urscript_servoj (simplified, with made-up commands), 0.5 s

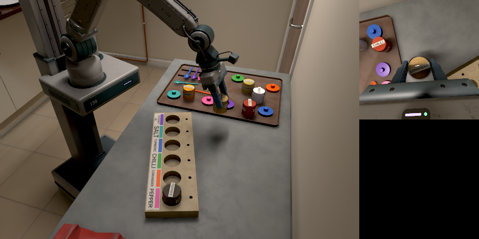R joints 1 33 14 93 -13 32 8, 679 108 137, 38 8 -92, 20 -98 0, 50. Torso joints 505. Base. Camera 1032 -592 679, -47 61 -63, 80 60 -1
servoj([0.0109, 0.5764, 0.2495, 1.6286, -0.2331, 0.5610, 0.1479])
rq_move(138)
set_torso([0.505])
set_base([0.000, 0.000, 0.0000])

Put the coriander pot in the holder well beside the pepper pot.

servoj([0.2284, 0.5975, 0.2095, 1.6388, -0.1723, 0.5216, 0.0615])
rq_move(162)
set_base([0.000, 0.000, -0.0003])
